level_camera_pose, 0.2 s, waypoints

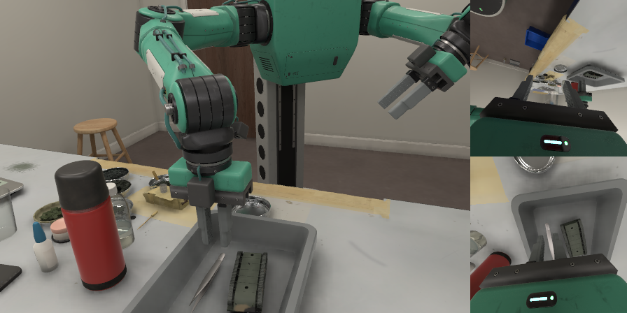R -47 317 445, 1 100 0, 95 -1 -31, 19. L 289 183 650, -69 72 8, -11 0 -99, 64. Camera 1122, -2 38 92, 100 6 0
R488579361501600500595499469019 L572546413431572508489500401064

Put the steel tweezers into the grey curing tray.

R489569363501600500595499469019
